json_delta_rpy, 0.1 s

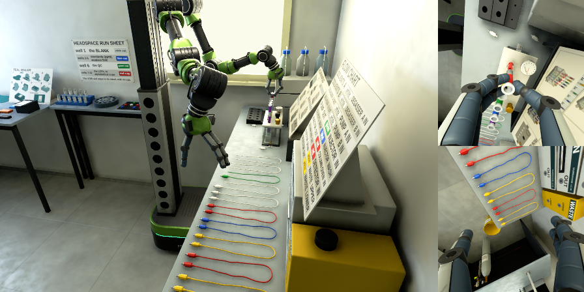R 342 -879 322, 17 -27 -95, 91 -33 26, 126, tips 0 -75 146, 12 74 147, -12 74 147. L 582 31 245, -5 -4 -100, 99 12 -6, 4, tips 0 10 146, 12 -11 146, -12 -12 146. Base. Camera 499 -1583 757, -13 87 -47, 99 13 -3

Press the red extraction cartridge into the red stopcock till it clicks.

{"left": {"position": {"x": -0.2, "y": 0.4, "z": -2.6}, "rotation": {"roll": -0.3, "pitch": -0.2, "yaw": 0.0}, "grip": 0.00}}
